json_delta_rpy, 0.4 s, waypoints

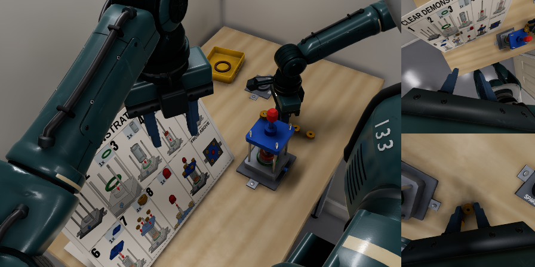R 407 -263 18, 1 0 -100, 75 -67 0, 28. L 365 153 388, 1 -1 -100, -50 -87 0, 44. Base. Camera 88 381 794, 46 -47 -76, -76 -64 -6

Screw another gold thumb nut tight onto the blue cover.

{"right": {"position": {"x": -0.1, "y": -0.1, "z": -0.1}, "grip": 0.00}, "left": {"position": {"x": 0.2, "y": -0.2, "z": -0.2}}}
